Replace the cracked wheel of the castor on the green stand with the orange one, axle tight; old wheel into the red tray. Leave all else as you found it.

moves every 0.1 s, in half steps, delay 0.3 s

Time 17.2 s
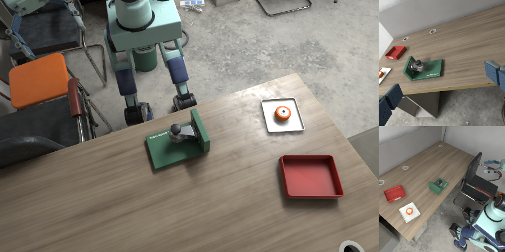C562 R409607367553546429417513446138e436520442

hold
B505503500
B516509500
B527516500
B531518500
B525515501
B512507501
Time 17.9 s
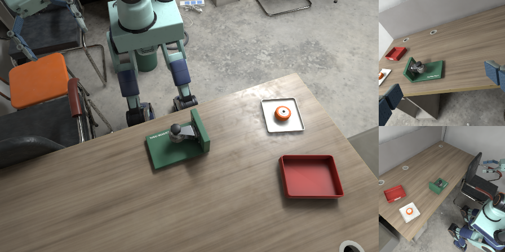C562 R414607363553546429417513446138e441520437

hold
hold
hold
hold
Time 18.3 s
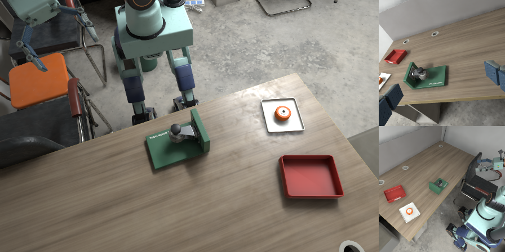C562 R420607356553546429417513446138e447520431

hold
R528512490523492492460
R560524478551484487460
R586536467577480492460
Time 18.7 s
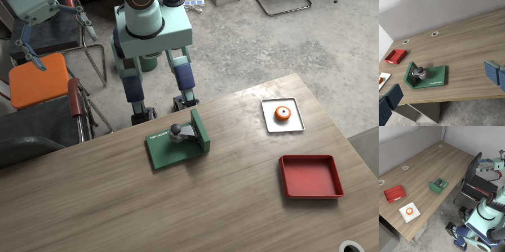C562 R419607357553546429417513446138e447520432

R600544463593480501460
R606548455591488520460
R600548450579496539460
R601548444558502552460
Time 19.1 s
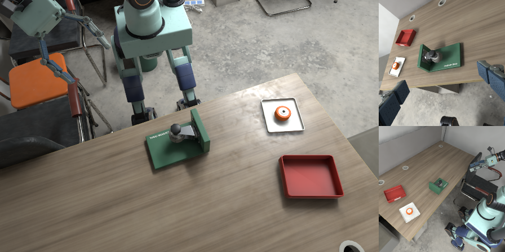C562 R434613352563567461425541448113e447520430

R601552437536506559469
R591544447516506550500
R567532461501506532500
R549526472496506520500
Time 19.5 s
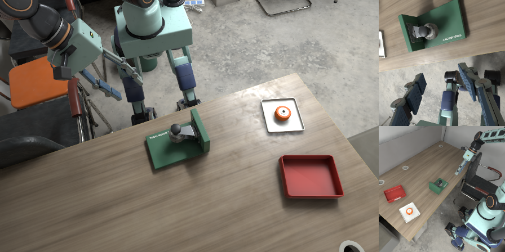C562 R459625339532594508411533470048e445523413

R546526475495504518500
R539524478496502516500e537506482
R533520486496502511500e555502491
R529516489493502508500e557502499
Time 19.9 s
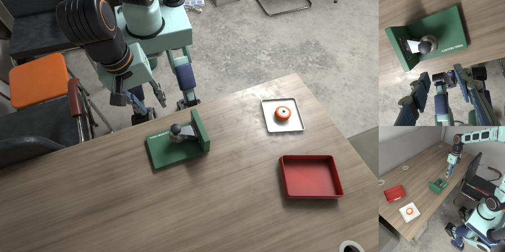C562 R471631332514599508405516472046e447524406

R526516489493502508500e556502501
R528516490493500508500e559506500
R531518489493500508500e562508500
R531520489493500508500e559512500
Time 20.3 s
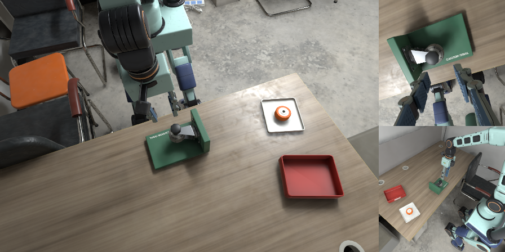C562 R478636329505600504404506473046e460526403

R520514493e538508500
hold
hold
R500500500
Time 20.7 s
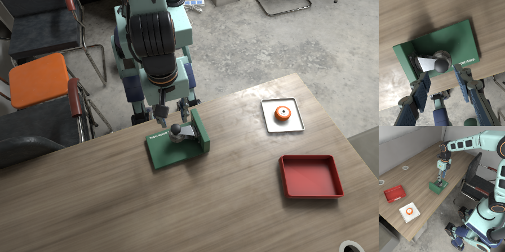C562 R484639327500600500404500473046e470527403

R501502498
R500518500
R498536499
R498542499
R498538499
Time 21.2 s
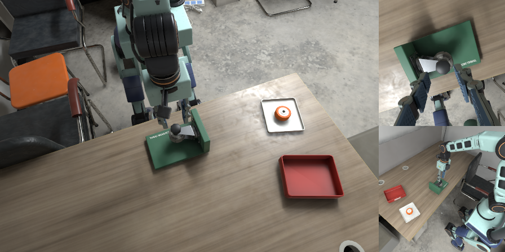C562 R484640327500600500404500473046e472528403

R498532499
R498522499
R498512499
hold
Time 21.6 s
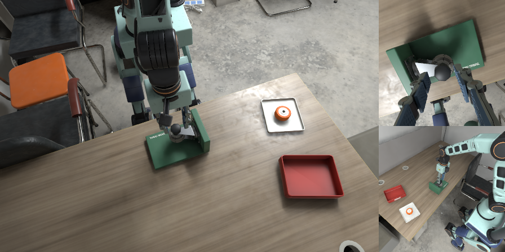C562 R484649327500600500404500473046e475530399

hold
R500500500500500500474
hold
hold
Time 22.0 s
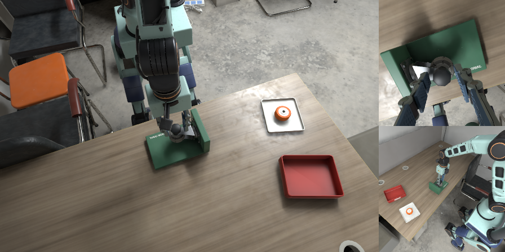C562 R484651326500600500404500473046e475530398

hold
hold
hold
hold
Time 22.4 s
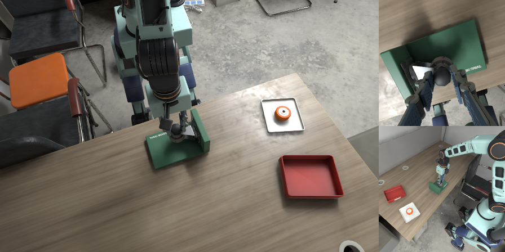C562 R484651326500600500404500473031e475530398

hold
R500500500499454502500
R502500501499406502500
R500500500500386500500
R500500500500386500500
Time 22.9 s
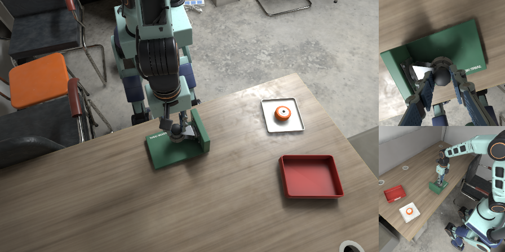C562 R484651326500600500408500461030e474530398

R500500500499386502500
R500500500500386500500
R500500500500386500500
R500500500500386500500
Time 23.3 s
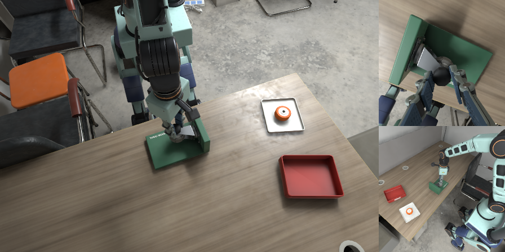C562 R484651326500600500469500405030e470530396

R500500500500386500500
R500500500500386500500
R500500500500388500500
R500500500500388500500
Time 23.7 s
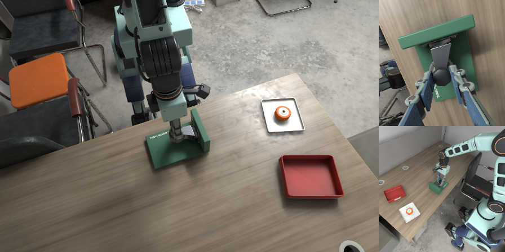C562 R484651326500600500552500414030e466529395

R500500500500386500500
R500500500500386500500
R500500500500386500500
R500500500500386500500
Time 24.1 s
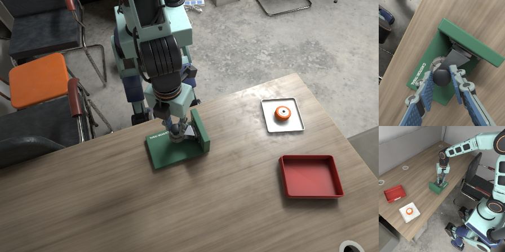C562 R484651326500600500598500482030e462529394

R500500500500388500500
R498500499500386500500
R498500499500386500500
R498500499500386500500
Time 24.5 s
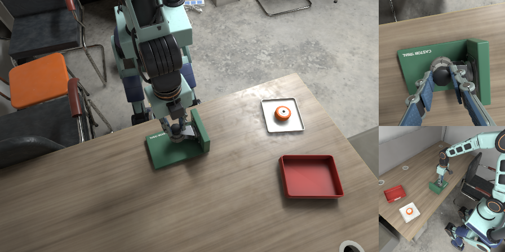C562 R484651326500600500578500562030e458529393

R500500500500388500500
R500500500500386500500e473506492
R500500500500386500500
R498500499500386500500
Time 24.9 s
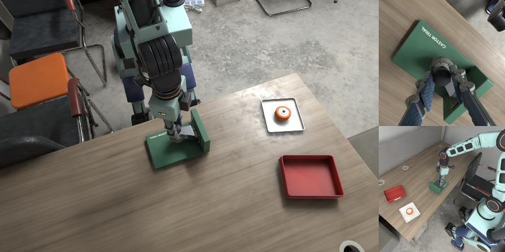C562 R484651326500600500505500600030e454530392

R498500499500386500500
R498500499500386500500
R500500500500386500500
R500500500500386500500
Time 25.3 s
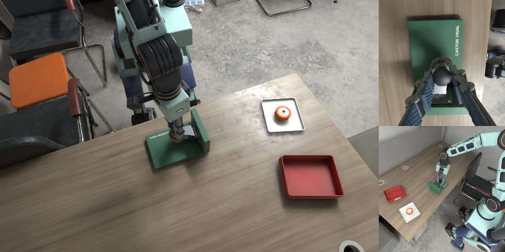C562 R484651326500600500427500569030e448531390

R500500500500386500500
R500500500500394500500
R500500500500434500500
R498500499500478500500
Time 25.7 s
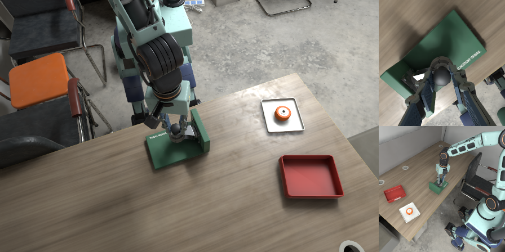C562 R484650326500600500400500501030e444533388

hold
hold
R500500500499500502510
hold
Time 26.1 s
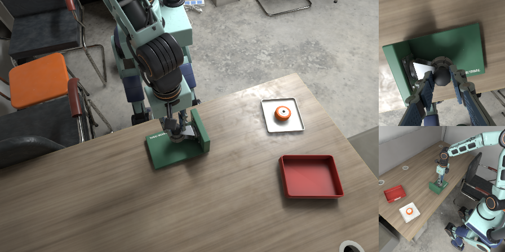C562 R484650326500600500408500462030e439534387

R500500500500500500500
hold
R500500500500508500500
R500500500500548500500
R502500501500590500500
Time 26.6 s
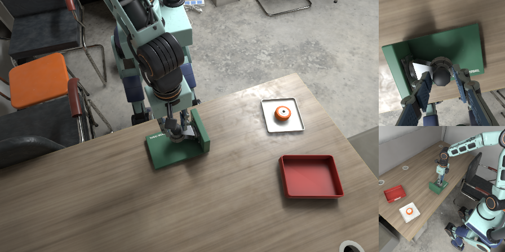C562 R484650326500600500408500462040e440534387

R502500501500608500500
R500500500500614500500
R500500500500614500500
R502498501500612500500
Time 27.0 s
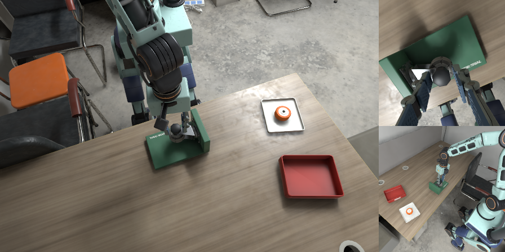C562 R484651326500600500400500495040e443533388

R502498501500612500500
R500500500500614500500
R500500500500614500500
R500500500500614500500
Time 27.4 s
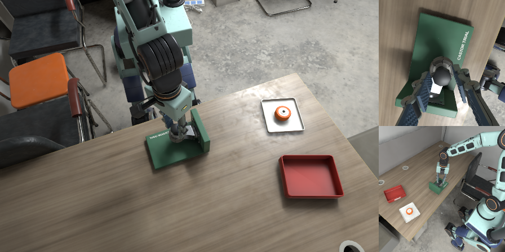C562 R484650326500600500439500579040e450531391

R500500500500612500500
R500500500500612500500
R500500500500612500500
R500500500500614500500
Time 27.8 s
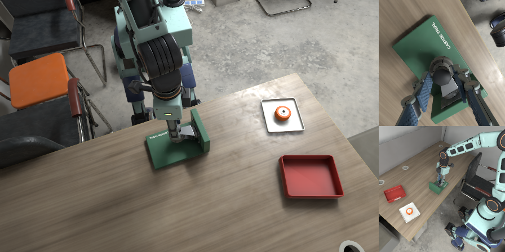C562 R484650326500600500520500598040e455530392

R500500500500614500500
R500500500500614500500
R500500500500614500500
R500500500500614500500
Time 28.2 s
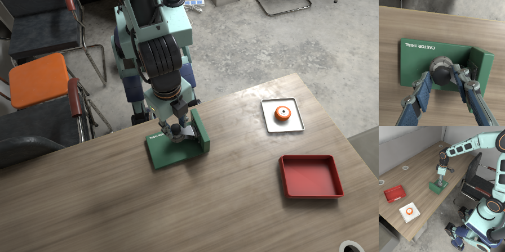C562 R484650326500600500587500550040e459530394

R500500500500614500500
R500500500500612500500
R500500500500612500500
R500500500500612500500
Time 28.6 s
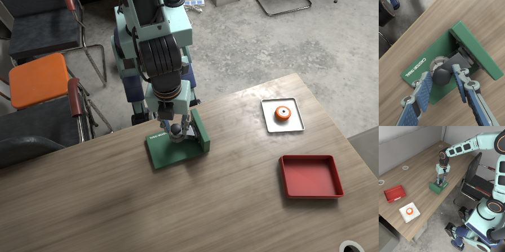C562 R484650326500600500594500467040e463529395

R500502500500612500500
R500502500500614500500
R500500500500614500500
R500498500500612500500
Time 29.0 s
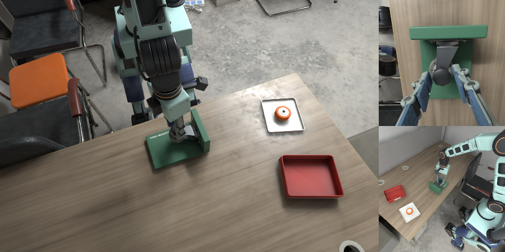C562 R484650326500600500537500407040e468530396

R500500500500612500500
R500500500500612500500e513500505
R502500501500614500500
R500500500500606500480
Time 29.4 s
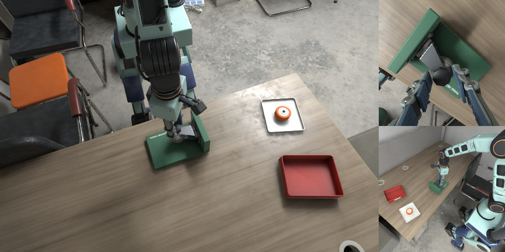C562 R484651326500600500455500411040e472530397

R500500500500568500500
R500500500
hold
hold
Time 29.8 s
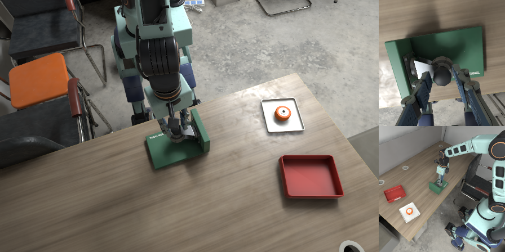C562 R484651326500600500405500469037e475531398

hold
hold
hold
R502500501500452500500
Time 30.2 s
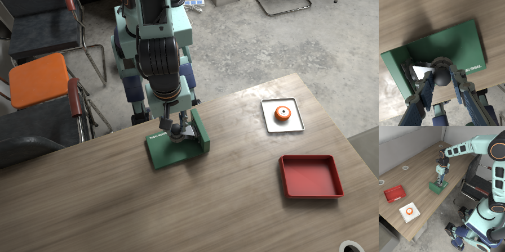C562 R484651326500600500404500473030e475531398

R502500501500406500500
R502500501500388500500
R502498501500386500500
R502498501500386500500
R502498501500386500500
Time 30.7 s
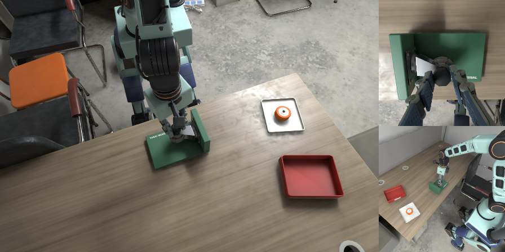C562 R484651326500600500425500434030e473530397

R502498501500386500500
R502498501500386500500
R500498500500388500500
R500496500500388500500
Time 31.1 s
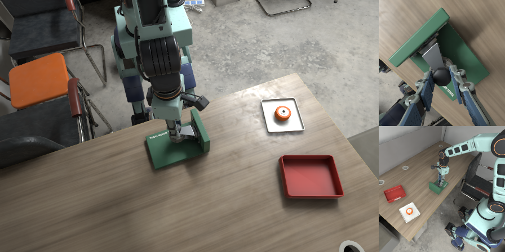C562 R484650326500600500511500401030e468530396

R500496500500386500500
R500496500500386500500
R500496500500388500500
R500496500500386500500
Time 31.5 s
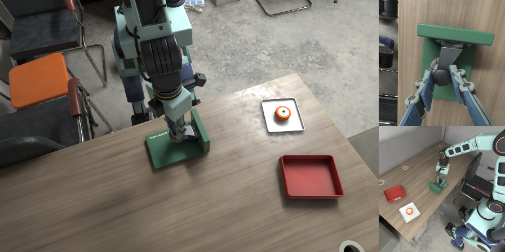C562 R484650327500600500582500443030e464529395

R500496500500386500500
R500496500500388500500
R500494500500388500500
R500494500500386500500
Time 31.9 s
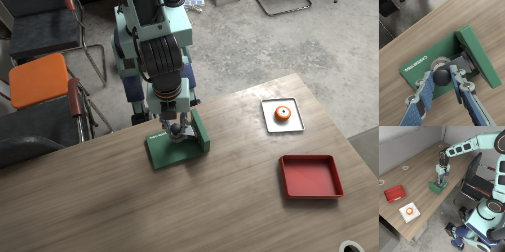C562 R484650327500600500599500515030e461529395

R500494500500386500500
R501494498500386500500
R501494498500386500500e473502492
R501494498500388500500
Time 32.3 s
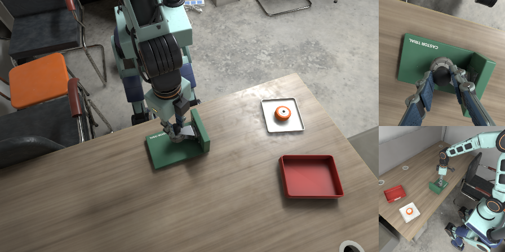C562 R484650326500600500554500584030e457530394

R501494498500386500500
R501494498500388500500
R501494498500388500500
R501492498500386500500
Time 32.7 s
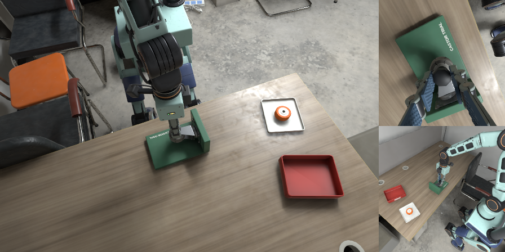C562 R484650326500600500472500596030e452530392

R501492498500386500500
R501492498502386501500
R501492498502388501500
R503494499500394500500
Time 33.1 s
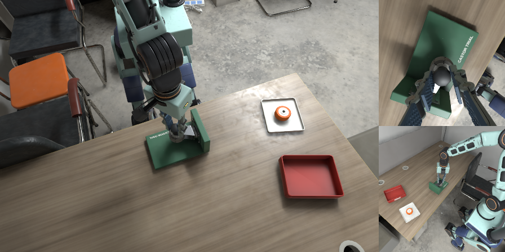C562 R484650326500600500405500532030e445532389

R501494498500434500500
R501494498500476500500
hold
hold
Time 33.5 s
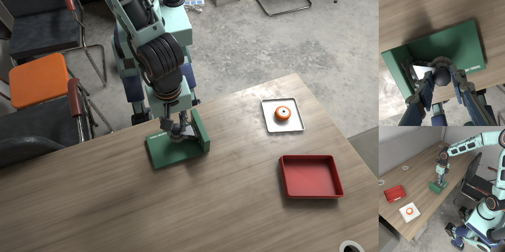C562 R484650326500600500407500463030e440534387

R500494500498502499510
hold
hold
R500502500502500501500
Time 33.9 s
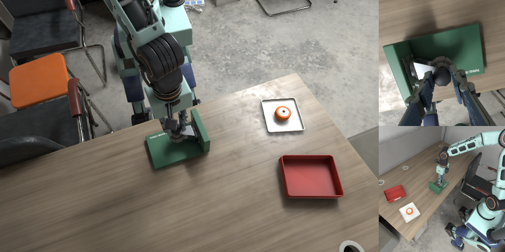C562 R484650326500600500408500461033e440534387

R499502502502508501500
R501502503500548500500
R501502503500590500500
R500502500500610500500
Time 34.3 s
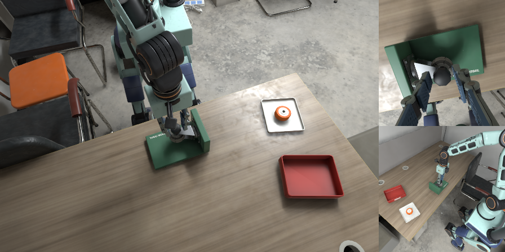C562 R484649326500600500407500464040e440534387

R498502499500612500500
R499502502499612502500
R500500500499614502500
R500500500500614500500
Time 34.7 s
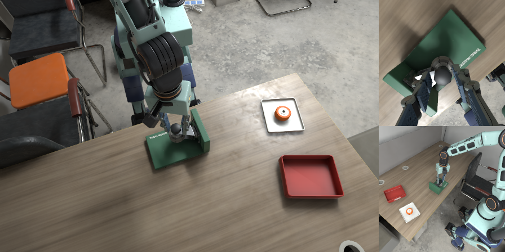C562 R484650326500600500404500527040e445532389

R500502500500614500500
R500502500500612500500
R500500500500612500500
R499500502500614500500
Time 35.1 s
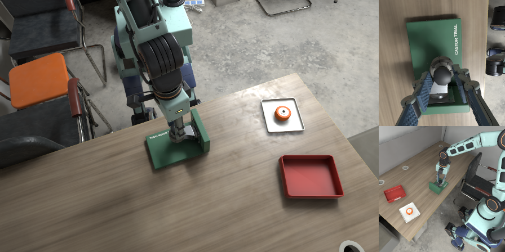C562 R484650326500600500467500595040e452530391

R500500500500612500500
R500500500500614500500
R500500500500614500500
R500500500500614500500
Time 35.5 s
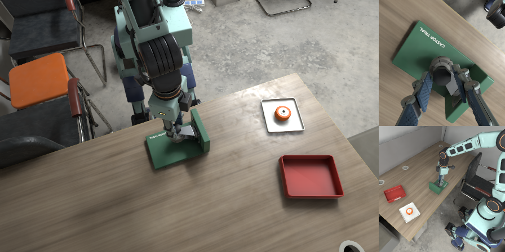C562 R484650326500600500540500592040e455530392

R500500500500612500500
R500498500500612500500
R500500500500612500500
R500500500500614500500
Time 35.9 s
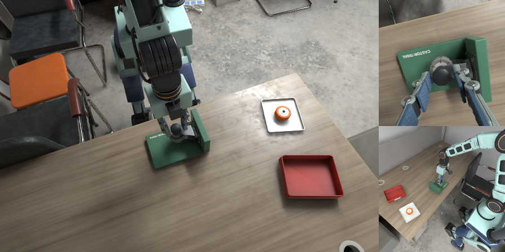C562 R484650326500600500598500519040e461529394

R500500500500612500500
R500500500500612500500
R500500500500614500500
R500500500500612500500
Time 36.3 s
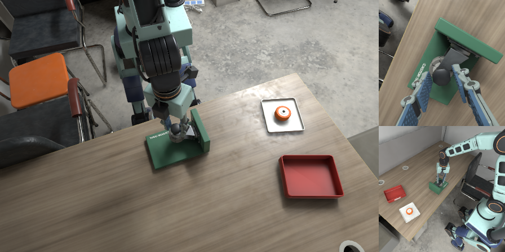C562 R484650326500600500579500439040e465529395

R500500500500614500500
R500500500500614500500
R500500500500614500500
R502500501500612500500
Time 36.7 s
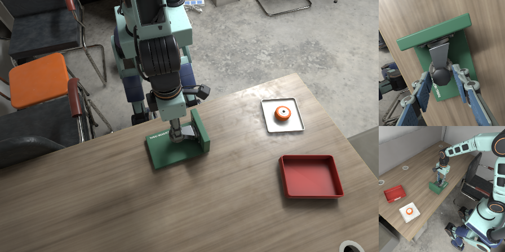C562 R484650326500600500517500401040e468529396

R502500501500612500500
R499500502500612500500e514502503
R499500502500606500480
R500500500500566500500
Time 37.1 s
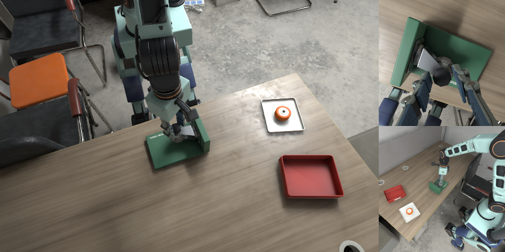C562 R484650326500600500437500423040e472530397

R500500500500522500500
R500500500
hold
hold
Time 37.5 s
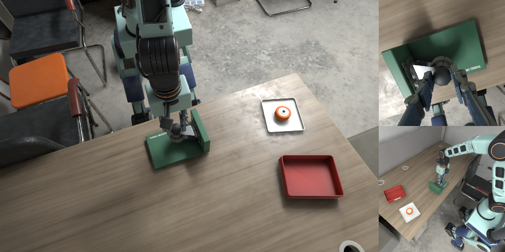C562 R484650326500600500404500473031e475530398

hold
hold
R500500500500452500500
R500500500500406500500
R500500500500388500500
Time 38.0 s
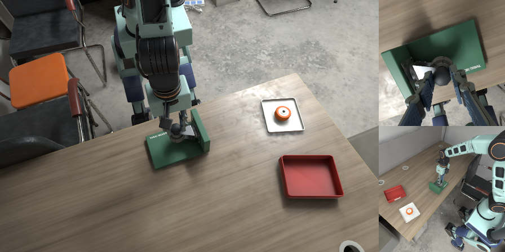C562 R484650326500600500404500473030e475530398

R500498500500388500500
R500498500500386500500
R500498500499386502500
R500498500499386502500
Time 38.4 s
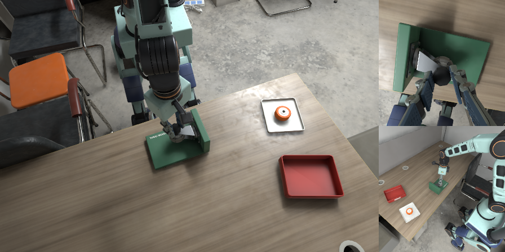C562 R484650326500600500449500414030e471530397

R500498500500386500500
R500498500500388500500
R500498500500386500500
R500496500500386500500
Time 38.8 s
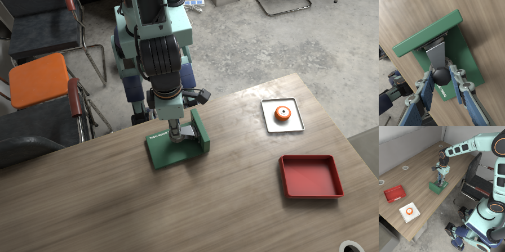C562 R484650326500600500522500402030e468529396

R500496500500386500500
R500496500500386500500
R500496500500388500500
R500496500500388500500
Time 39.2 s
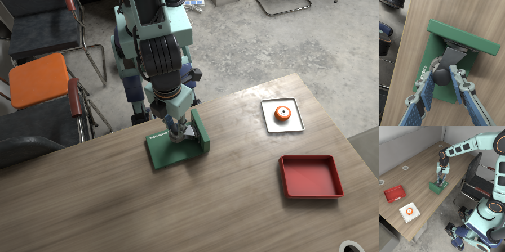C562 R484650326500600500593500462030e463529395

R500496500500388500500
R500496500500386500500
R500494500500386500500
R500494500500386500500
